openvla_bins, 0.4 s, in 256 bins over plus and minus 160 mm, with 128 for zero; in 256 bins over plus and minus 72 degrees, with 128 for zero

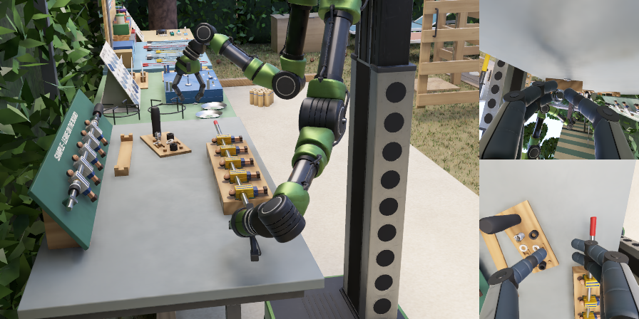R -183 -231 2157, 3 94 35, 99 -8 13, 38, tips 0 -28 145, 12 27 147, -12 27 147. L 34 159 1418, 8 16 98, -100 4 8, 12, tips 0 16 145, 12 -11 145, -12 -17 146. Base. Camera 1514, -3 -94 -35

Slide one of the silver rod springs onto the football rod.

128 128 128 128 128 128 77 128 128 128 128 128 128 128 128 128 125 120 148 128 128 128 0 128 128 128 128 128 128 128 128 128 128 128 128
